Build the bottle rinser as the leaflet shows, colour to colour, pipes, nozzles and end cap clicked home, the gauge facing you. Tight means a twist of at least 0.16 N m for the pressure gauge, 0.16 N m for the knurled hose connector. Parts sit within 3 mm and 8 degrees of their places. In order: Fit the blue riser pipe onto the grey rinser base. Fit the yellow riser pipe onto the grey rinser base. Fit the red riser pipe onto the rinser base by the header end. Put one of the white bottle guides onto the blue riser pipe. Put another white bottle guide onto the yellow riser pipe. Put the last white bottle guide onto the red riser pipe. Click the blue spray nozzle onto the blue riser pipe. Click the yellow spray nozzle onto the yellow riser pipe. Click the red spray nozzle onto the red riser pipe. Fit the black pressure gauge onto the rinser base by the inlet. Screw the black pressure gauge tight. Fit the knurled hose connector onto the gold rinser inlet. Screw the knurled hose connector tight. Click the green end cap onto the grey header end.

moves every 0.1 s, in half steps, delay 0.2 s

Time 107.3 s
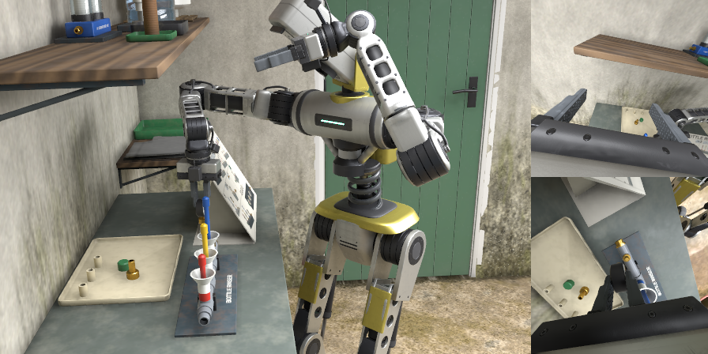C518 R455644622500600501599500489021e442578692 L494537548404528497498505600110e573580517

R508520500
hold
R500498500500500500500
hold
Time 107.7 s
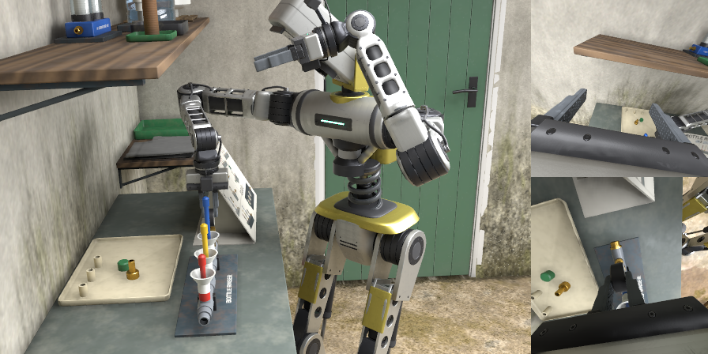C518 R457649622500600500600500504021e441580691 L494537548404528497498505600110e573580517

hold
R498508499
R498518499
R500522500
R500520500
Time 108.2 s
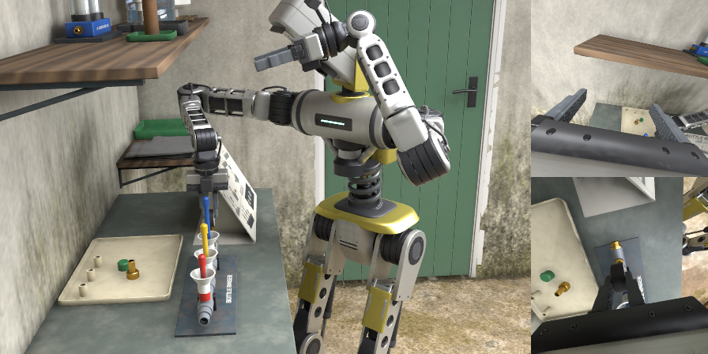C518 R457651622500600500600500504021e441580691 L494537548404528497498505600110e573580517

R499520502
R500518500
R500510500
hold
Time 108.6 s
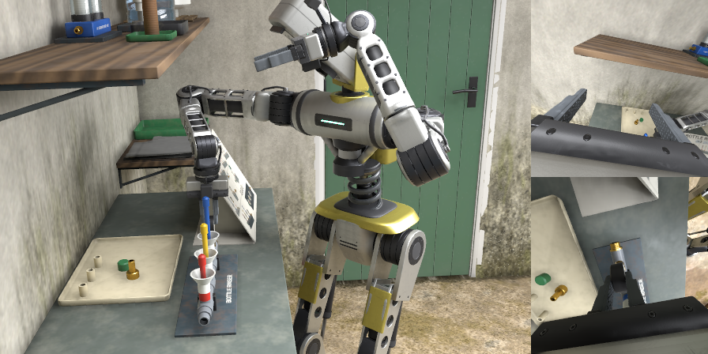C518 R457655622500600500600500504021e441582690 L494537548404528497498505600110e573580517

hold
R498502499500546500500
R498502499500590500500e500498500
R498502499500608500500
R498502499500610500500
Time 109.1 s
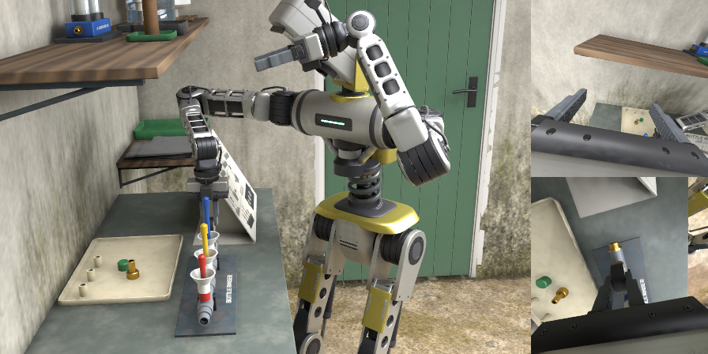C518 R457655622500600500598500481021e441582690 L494537548404528497498505600110e573580517

R498502499500610500500
R498502499500610500500e499502502
R498502499500610500500
R498502499500610500500
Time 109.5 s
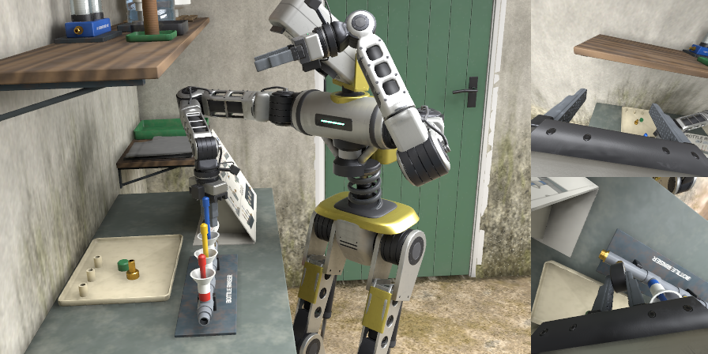C518 R457655622500600500554500416021e441583690 L494537548404528497498505600110e573580517

R498502499500610500500e501500502
R498502499500610500500
R498502499500610500500
R498502499500610500500
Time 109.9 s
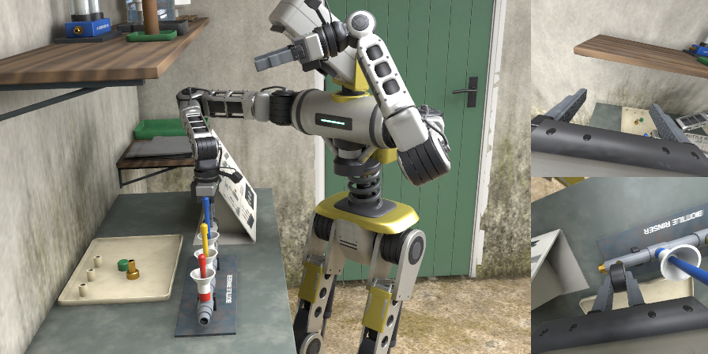C518 R457655622500600500476500403021e441583690 L494537548404528497498505600110e573580517

R498502499500610500500e498500501
R498502499500610500500
R498502499500610500500
R498502499498610499500
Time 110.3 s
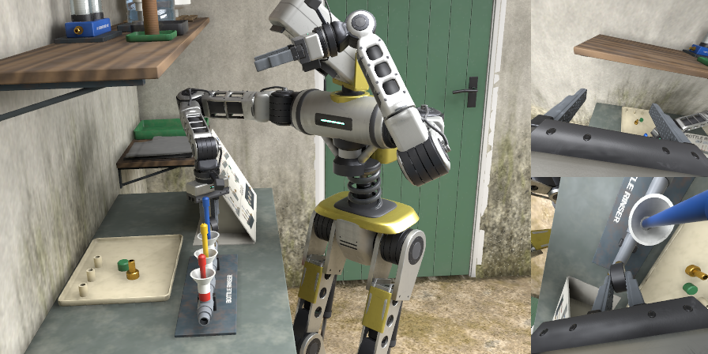C518 R457655622500600500412500452021e441583690 L494537548404528497498505600110e573580517

R498502499500610500500e499500502
R498502499500608500500
R498502499500608500500
R500502500500610500500
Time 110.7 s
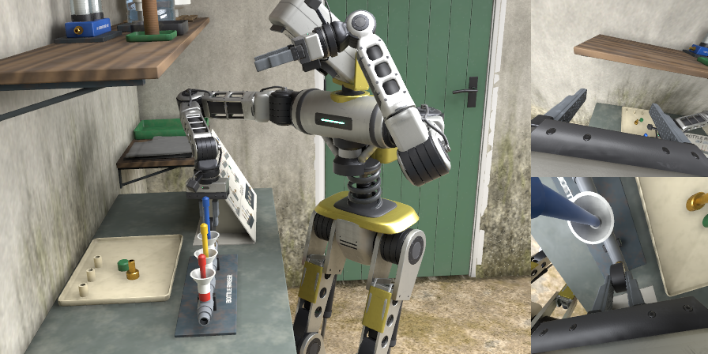C518 R457655622500600500405500531021e441584690 L494537548404528497498505600110e573580517

R500502500500610500500e499500502
R500502500500608500500
R500502500500608500500
R500502500500608500500
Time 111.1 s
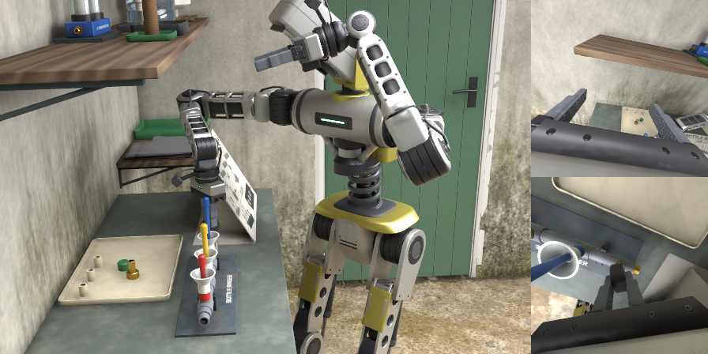C518 R457655622500600500458500591021e441585690 L494537548404528497498505600110e573580517

R500500500500610500500e499500502
R500500500500610500500
R500500500500608500500
R500500500500600500500
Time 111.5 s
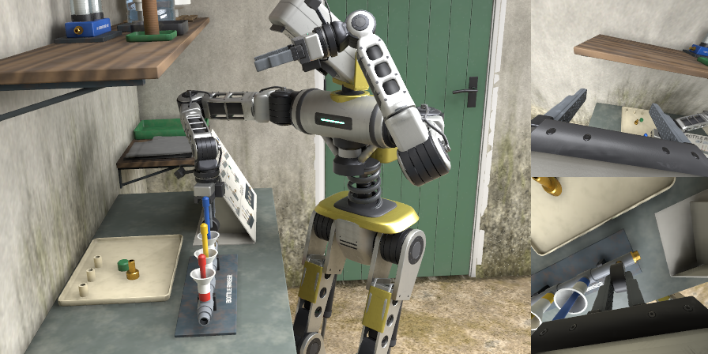C518 R457655622500600500537500593021e441585691 L494537548404528497498505600110e573580517

R498500499500564500500e499494498
R498500499500524500500
hold
hold
